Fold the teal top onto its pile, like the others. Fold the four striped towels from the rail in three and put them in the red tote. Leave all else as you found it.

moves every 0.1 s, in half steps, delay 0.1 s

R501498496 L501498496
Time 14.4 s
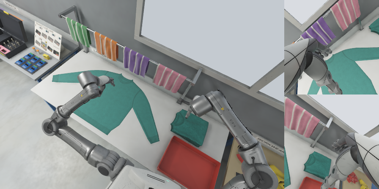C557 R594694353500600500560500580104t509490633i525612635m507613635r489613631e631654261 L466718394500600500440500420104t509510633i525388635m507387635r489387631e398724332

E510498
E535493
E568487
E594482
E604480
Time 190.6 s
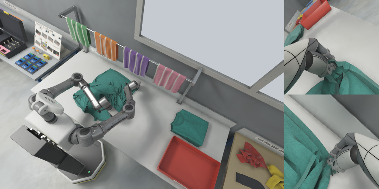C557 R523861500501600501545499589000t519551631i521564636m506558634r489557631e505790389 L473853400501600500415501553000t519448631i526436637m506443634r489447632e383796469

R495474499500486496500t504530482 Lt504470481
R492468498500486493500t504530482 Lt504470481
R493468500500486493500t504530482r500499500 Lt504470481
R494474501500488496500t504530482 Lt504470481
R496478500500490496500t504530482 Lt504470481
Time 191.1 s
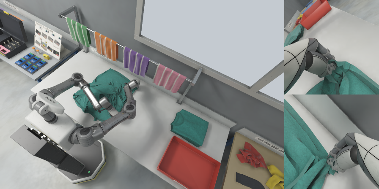C557 R523856500506600500534498594000t519552631i522564636m506559634r489556631e507786388 L473853400501600500415501553000t519448631i526436637m506443634r489447632e383796469

R495486499t504530482 Lt504470481
Rt504530482 Lt504470481
R496496498500498500500t504530482 Lt504470481
Rt504530482 Lt504470481
Rt504530482 Lt504470481
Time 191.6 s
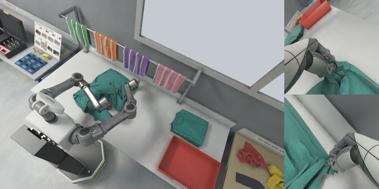C557 R522853500508600501529497596000t519552631i522564636m506559634r489556631e508784388 L473853400501600500415501553000t519448631i526436637m506443634r489447632e383796469

R497498499t504530482 Lt504470481
Rt504530482 Lt504470481
R496496500t504530482 L496494500t504470481
R491488501501496497500t504530482 L488482503t504470481
R484480505500490496500t504530482 L480468505t504470481
R481474507499488494500t504530482 L471458506t504470481
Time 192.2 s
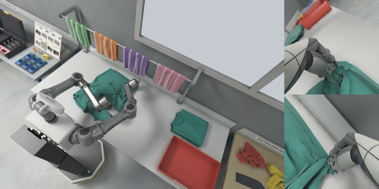C557 R522852500508600501528497596000t519552631i523564636m506559634r489556631e508784388 L472852400501600500415501553000t519448631i526436637m506443634r489447632e382795470

R477472509500486493500t504530482 L467454508t504470481
R477474509500486493500t504530482 L468456513t504470481
R477476509500484493500t504530482 L467464515t504470481
R476480510500484493500t504530482 L462472519t504470481
R474482511499486491500t504530482 L457476522501502502500t504470481
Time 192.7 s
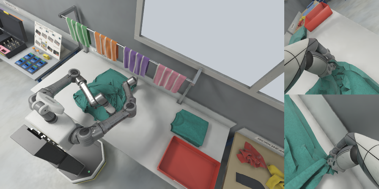C557 R518846503514599502515496599000t519552631i523564636m506559634r489556631e507780389 L464841403501600500415501553000t519448631i526436637m506443634r489447632e376788475

R472484512499486491500t503530482 L452480525501504502500t504470481
R472486512499484491500t503530482e485488521 L449484529t504470481
R472490512499484491500t503530482 L448488530499504503500t504470481
R471492513499484491500t503530482 L449492529499504503500t504470481
R468498513498484489500t503530482 L453498526500504500500t504470481
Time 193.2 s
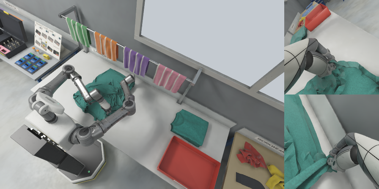C557 R512843507522598504501496600000t519552631i523564636m506559634r489556631e505777392 L452837411500600500416500555000t519448631i526436637m506443634r489447632e364783481

R469502514498484489500t503530482 L455506525500504500500t504470481e452486513
R467508515498484489500t503530482 L456514524501504502500t504470481
R467512515498484489500t503530482 L458520523501504502500t504470481
R471514513499484491500t503530482 L460524522t504470481
R471516513499486491500t503530482 L463526520498502501500t504470481
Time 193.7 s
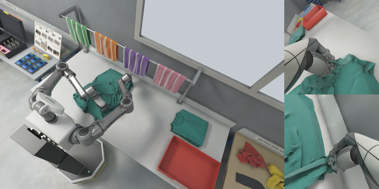C557 R504844512530595505486499599000t519552631i523564636m506559634r489556631e500778397 L441839418500600500418500558000t519448631i526436637m506443634r489447632e350781485

R471520511502488492500t503530482 L467530518t504470481
R473524509502488492500t503530482 L467534518501502502500t504470481
R477528509503488493500t503530482 L468538517501502502500t504470481
R477528509503490493500t503530482 L471540513500502500500t504470481
R481526507501492495500t503530482e476516515 L477534512500502500500t504470481
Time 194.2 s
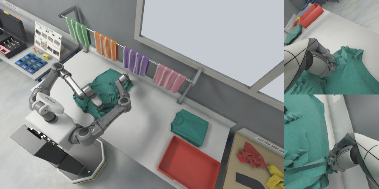C557 R497850516536593510474500596000t519552631i523564636m506559634r489556631e496782401 L432848423500600500419500559000t519448631i526436637m506443634r489447632e339785486

R486520504502494496500t503530482 L484524508t504470481
Rt503530482 L490514504t504470481
R500502496500498500500t503530482 Lt504470481
Rt503530482 Lt504470481
Rt503530482 Lt504470481
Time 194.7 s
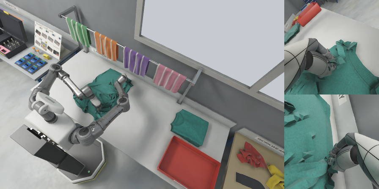C557 R494855517538591513469500595000t519552631i523564636m506559634r489556631e493784402 L428854426500600500420500560000t519448631i526436637m506443634r489447632e334788485

Rt503530482 Lt504470481
Rt503530482 Lt504470481
R501500497t503530482 Lt504470481
R502500496t503530482 Lt504470481
Rt503530482m500489495 Lt504470481
Rt503530482 Lt504470481
Rt503530482 Lt504470481
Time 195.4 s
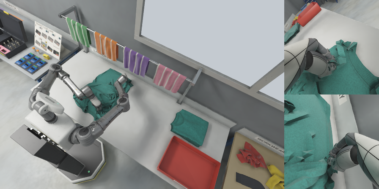C557 R495855517538591513469500595000t519553631i523564636m507559634r489556631e493785402 L428853426500600500420500560000t519448631i526436637m506443634r489447632e334787485

Rt503530482m499489495 Lt504470481
Rt503530482 Lt504470481
R498494497t503530482 L496496498t504470481
R496488500t504530481 L491490496t504470481
R495484503t504530481 L487486494t504470481
R493482504t504530481 L483484492t504470481
R493484504t504530481 L481486493t504470481
R492486502t504530482 L482490494t504470481
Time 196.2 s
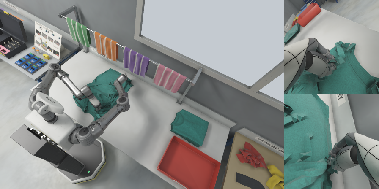C557 R494853518538592513469500595000t519553631i523564636m506559634r489556631e493783403 L425851425500600500420500560000t519448631i526436637m506443634r489447632e332786485

R490496504t503530482 L484500496t504470481
R489508505t503530481 L484512496t504470481
R488516503t504530481 L485522498t504470481
R491518501t504530481 L486526499t504470481
R493514500t504530481 L490518499t504470481
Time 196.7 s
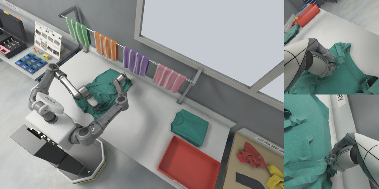C557 R492853520538592513469500595000t519553631i523564636m506559634r489556631e490784405 L421853425500600500420500560000t519448631i526436637m506443634r489447632e328787485

Rt504530481 L497506499t504470481
Rt504530482 Lt504470481
Rt503530482 Lt504470481
Rt504530481 Lt504470481
Rt504530481 Lt504470481
Rt504530481 Lt504470481
Rt503529482 Lt503471483i495529487
R499496498t501519490i499479492m500493497r500502500 L498500497t501481490i496522491m500507497r500497500
R498496501t499500500i500490497m500499500r500505500 L496500498t499499499i498511496m500501499r500494500
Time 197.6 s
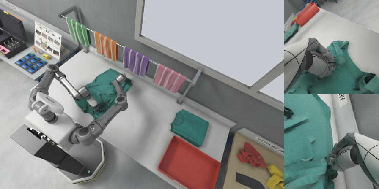C557 R491855521538591513469500595000t519553631i523564636m506559634r489556631e489785405 L420855425500600500420500560000t519448631i526436637m506443634r489447632e326789485

Rt497485503i501500499m500506501r500510500 L497498499t497514503i499501498m501494500r500489500
R496496500t498487503i499497499m500503501r500504500 L497498499t498513504i500504499m501496501r500495500
R497496502t497484503i500501499m501506501r500505500 L497498499t497517504i500500499m501493501r500494500
R497496502t499494501i500501500m500502500r500501500 L495498499t499508502m500497501r500498500
R498496501t499495500i500505500m500505500r500505500 L496496500t499506500i500494500m500495500r500494500
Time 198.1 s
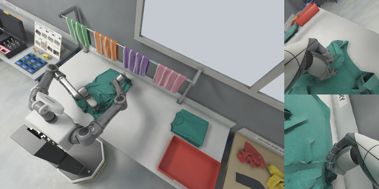C557 R491855522538592513469500595008t517538634i525562635m506563636r489563631e488785407 L419855425500600500420500560007t517461635i525438636m507437635r489438632e326789485

R497494499t500500499i500502501m500501500r500502500 L496496500t500499499i500499500m499500500r500499500
R497494499t500497500i500505500m500504500r500504500 L496498500t500501499i500496500m500497500r500497500
R497494499t500499500i500502500m500501500r500502500 L494496501t500500499i500499500m500499500r500499500
R496490498502502499500t499495501i500505500m500505500r500505500 L492492502t499504500i500495500m500495500r500495500
R498482497503504501500t500498500i500502500m500502500r500502500 L490486504t500502500i500498500m500498500r500498500
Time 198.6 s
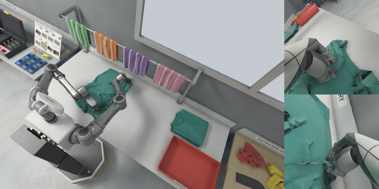C557 R490854523538592513469500595018t516534634i525568635m506568635r489568631e486785407 L418855426500600500420500560017t516466634i525433635m506433635r489433632e324788485

R499476494504506502500t499496500i500504500m500504500r500504500 L490480506t499504500i500496500m500496500r500496500
R499470494502508503500t500499500i500501500m500501500r500501500 L491474508t500502500i500498500m500499500r500498500
R499466494502508503500t499496500i500504500m500504500r500504500 L487470510t499505500i500495500m500495500r500495500
R497464495504508502500t500499500i500501500m500501500r500501500 L486468511t500502500i500498500m500498500r500498500
R498468492504506502500t499496500i500504500m500504500r500504500e508484498 L485470514t499504500i500496500m500495500r500496500
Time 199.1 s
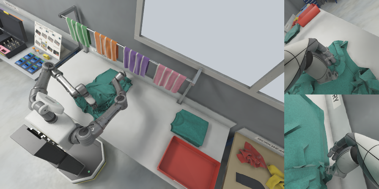C557 R490848523537592513474497597026t515529634i525572636m506572635r489573631e489783406 L415849429500600500420500560026t515470634i525428635m506428635r489427632e320782485

R496470490503504505500t499494500i500507500m500506500r500506500 L483474515t500501500i500499500m500499500r500499500
R497472488t499491500i500509500m500509500r500509500 L481478519500498500500t499505500i500496500m500496500r500496500
R496474482500500504500 L480478524500494500500t500502500i500499500m500499500r500499500e472450496
R493474474500498504500 L475480532500490500500t499505500i500495500m500495500r500495500e487396494
R492474465500498507500 L473480540500486500500t500501500i500499500m500499500r500499500e495362489
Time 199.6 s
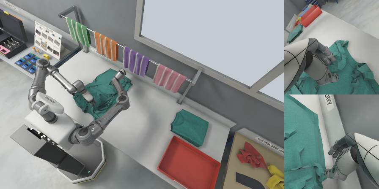C557 R489841521535593513478494597045t514521634i525582636m506582636r489582631e493778404 L410843434501600500419501558036t514475634i525424635m506423636r489423632e313771484

R492476456498498508500 L470478547502480499500t499504500i500496500m500496500r500496500e481378481
R489476448498496508500 L466478551500476500500t500501500i500499500m500499500r500499500e462422476
R486476443498496508500 L462480556500474500500t499505500i500495500m500495500r500495500e447460474
R484476439496498509500 L461482563500470500500e437480473
R485476437496498509500 L461482566502468499500e436488471
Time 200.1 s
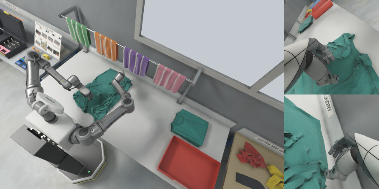C557 R486835509529595514475493597047t513519634i525582636m506583636r489583631e504774394 L402837448502600500409501542043t514479634i525419635m507419636r489419632e303747479

R487476433496496509500 L459482567502466499500t500501500
R487478428495496510500 L459482567500464500500t500501500i500499500m500499500r500499500
R486480427495496510500 L460482569500462500500t500501500
R484480428495496510500 L462482568502464499500
R485482429495496510500 L462484568502464499500t500501500r500499500
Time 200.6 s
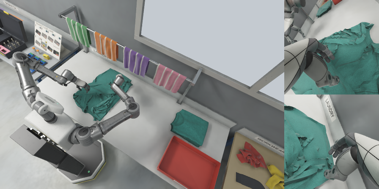C557 R481829492521597513473493596047t513519634i525582636m506583636r489583631e514769381 L391833467503600500401503511050t513482634i525416635m507416636r489415632e286745470

R484482432495496510500 L463486565502464499500
R485484434495496510500e522478459 L464486564502466499500i500499500m500499500
R486484438495498508500 L467486558502470499500
R489484444495498508500 L471486553501472497500t500501500
R489488448495498508500 L473488547502474499500
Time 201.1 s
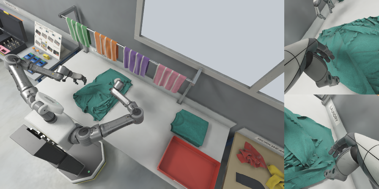C557 R476824475513599510471494595047t513519634i525582636m506583636r489583631e521765368 L382829484504600501402504480052t513483634i525415635m507415636r489415632e275745463

R490488457497498507500 L476490541502478499500r500499500
R492490465499498505500 L482492532502482499500
R495492473498498504500 L487492524500488500500
R497496483 L493494511500494500500
hold
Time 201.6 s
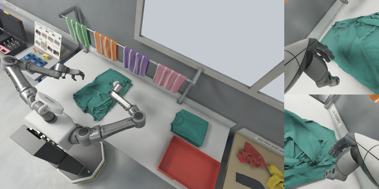C557 R474822464508599508469494595047t513519634i525582636m506583636r489583631e524763361 L376827495505600502408505462053t513484634i525415635m507415636r489414632e272745460

hold
hold
hold
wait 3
R476500491499494503500 L515502509500496500500
R452500487499490503500 L529504524500490500500
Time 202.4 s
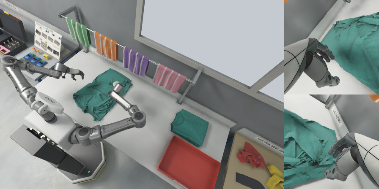C557 R474822464507599508469495595047t513519634i525582636m506583636r489583631e524762360 L376827496505600502408505461053t513484634i525415635m507415636r489414632e271745460

R437502482499486503500 L540506534501488502500
R429502480498484504500 L542506538500486500500i500499500m500499500
R423500477498482504500e489498528 L544506541502486499500e549512538
R415500477498482504500 L548504543502484499500
R413500476498480504500 L550504547503482501500
